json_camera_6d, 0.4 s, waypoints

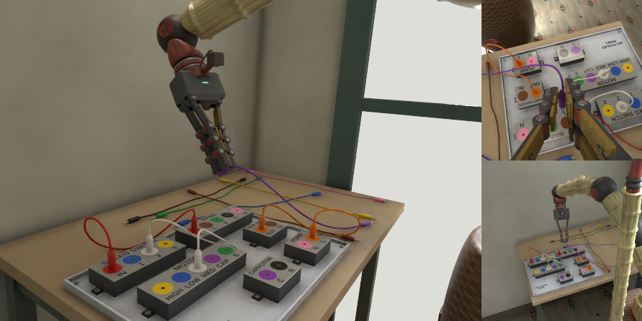R -31 0 645, 35 91 -22, -73 12 -67, 10. Camera 316, 6 -97 -22
{"arm": {"position": [-0.031, 0.000, 0.645], "rotation": [0.582, -0.398, -0.709, -0.734, 0.117, -0.669], "gripper": 0.010}}

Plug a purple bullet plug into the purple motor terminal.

{"arm": {"position": [-0.028, 0.041, 0.551], "rotation": [0.469, -0.560, -0.683, -0.783, 0.095, -0.615], "gripper": 0.000}}
